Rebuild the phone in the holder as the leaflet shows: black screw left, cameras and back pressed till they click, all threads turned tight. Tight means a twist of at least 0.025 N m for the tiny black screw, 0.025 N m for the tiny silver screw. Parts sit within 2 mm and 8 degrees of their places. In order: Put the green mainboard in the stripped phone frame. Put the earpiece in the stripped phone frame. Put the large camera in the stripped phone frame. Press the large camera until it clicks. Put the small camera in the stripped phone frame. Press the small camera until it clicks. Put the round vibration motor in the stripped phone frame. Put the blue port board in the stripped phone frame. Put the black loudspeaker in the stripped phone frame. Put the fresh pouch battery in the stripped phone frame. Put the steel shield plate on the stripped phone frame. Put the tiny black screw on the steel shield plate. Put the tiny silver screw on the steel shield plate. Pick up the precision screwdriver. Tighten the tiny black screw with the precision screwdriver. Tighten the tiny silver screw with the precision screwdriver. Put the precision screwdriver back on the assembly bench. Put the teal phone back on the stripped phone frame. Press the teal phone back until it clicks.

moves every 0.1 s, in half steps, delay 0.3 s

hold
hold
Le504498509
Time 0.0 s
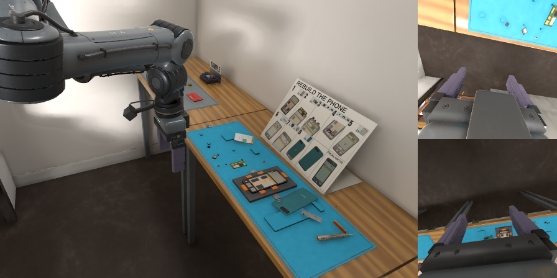C533 R478616405500600500457500590094e439532346 L469636517500600500543500410094e382603530

Le507496517
hold
Le508496513
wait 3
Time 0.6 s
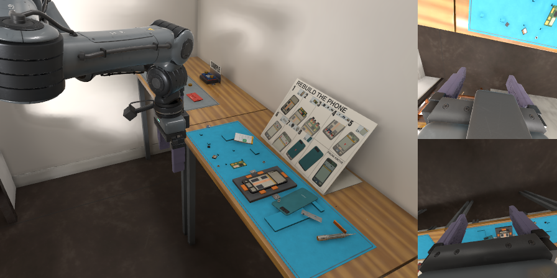C533 R478616405500600500457500590094e439532346 L469636517500600500543500410094e383603532

hold
B499499504
B498498511
B496497519
B494495527
B493494534
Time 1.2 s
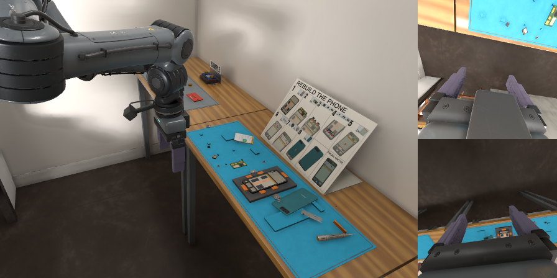C533 R478616405500600500456500590094e440532347 L469636517500600500544500410094e384602533

B492493541
B491491547
B489490553
B488489559
B487488565
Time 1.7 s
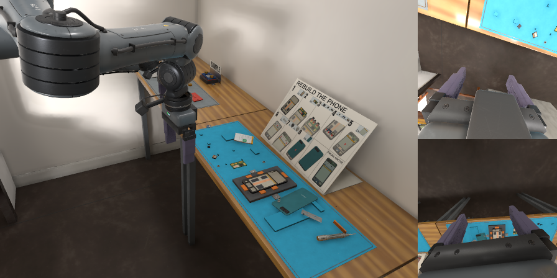C533 R484616415500600500446500584094e452532352 L461636525500600500554500416094e375602531

B487487569
B486486573
B485486576
B485486578
B485485580
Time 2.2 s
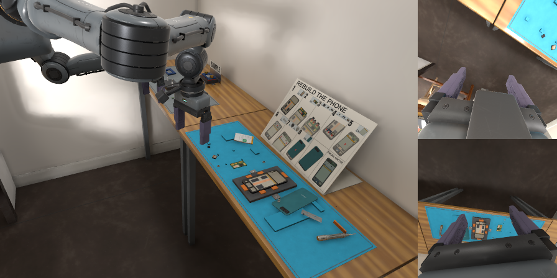C533 R491616436500600500428500569094e475532368 L443636538500600500572500431094e358602524

B484484581
B484485581
B484485580
B485485579
B485485577
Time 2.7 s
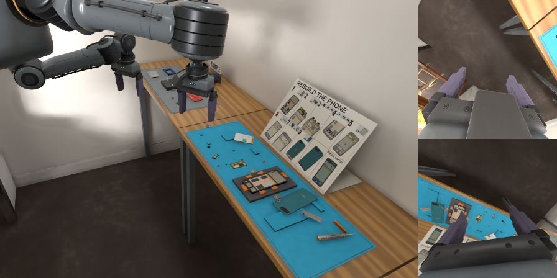C533 R493616465500600500410500544094e498532395 L416636548500600500590500456094e339602509

B485486574
B486487571
B487488567
B488489561
B489490556
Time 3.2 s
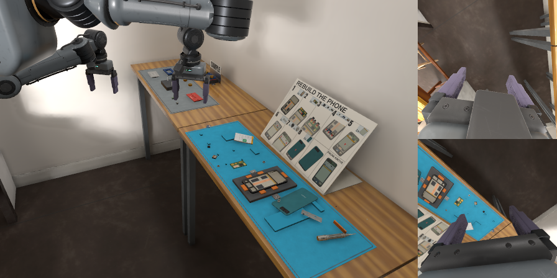C533 R485616493500600500401500516094e511532428 L388636549500600500599500484094e326602489

B490491550
B491492544
B493493537
B494494530
B495496522
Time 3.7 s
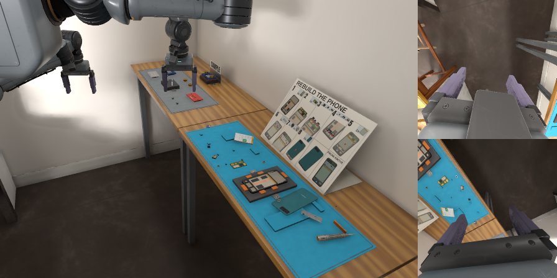C533 R474616512500600500400500492094e515532455 L367636544500600500600500508094e320602471

B497498515
hold
hold
hold
hold
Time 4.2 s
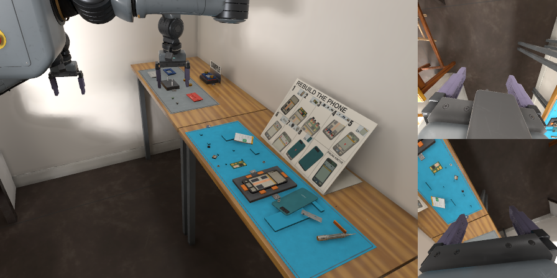C533 R468616520500600500402500482094e514532467 L357636540500600500598500518094e319602463

hold
R507504497500494500460e504502491
R517506493500486500460e505502485
R520506488500484500460e506502479
R521506490500484500500
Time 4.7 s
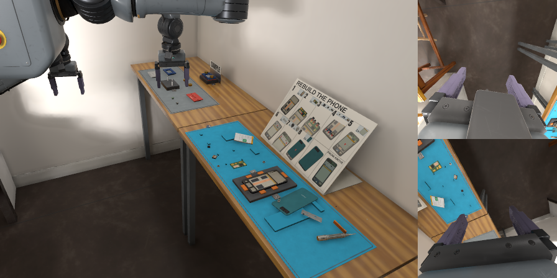C533 R468616520500600500402500482094e514532467 L357636541500600500598500518094e319602463

R536512485500472500463e505516462
R569522469500446500500e507524428
R595532454500426500500e504530404
R603534450502418500500e497534399
R601534453502416500500e491534408
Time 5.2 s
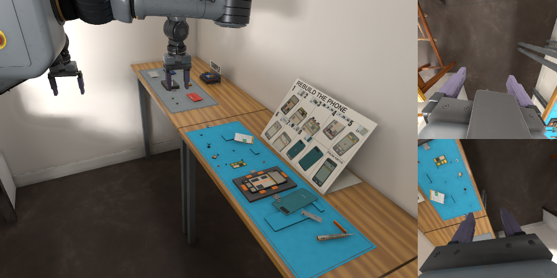C533 R474618517500600500407500464050e515534460 L357636541500600500598500518094e319602463

R601532453500418498500e486534425
R601530453500418498500e484530438
R601532451500418498500e486518446
R599532451500420498500e488512456
R594530458502424500500e488516468
